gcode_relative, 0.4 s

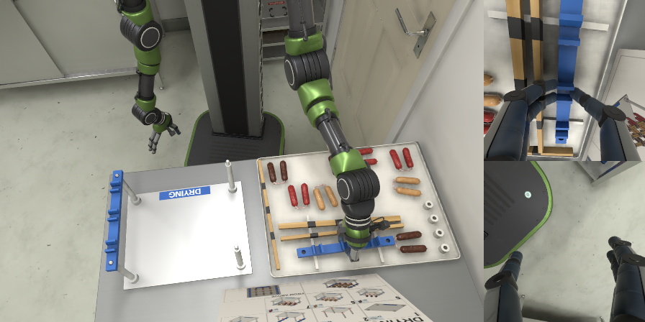R 146 -272 483, 14 -10 -99, 81 -57 17, 126, tips 0 -75 146, 12 74 147, -12 74 147. L 626 456 819, 0 0 -100, 97 24 0, 17, tips 0 17 145, 12 -17 146, -12 -16 146. Base. Camera 959 277 1820, -49 -13 -87, -15 99 -6

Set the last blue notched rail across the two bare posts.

T2 G91 G1 X2.8 Y-25.4 Z58.7 A0.0 B0.0 C-10.5 S2.1
T2 M100 (thumb) 0.0 1.1 1.1
T2 M100 (index) 0.0 -0.1 0.3
T2 M100 (middle) 0.0 -0.7 0.3
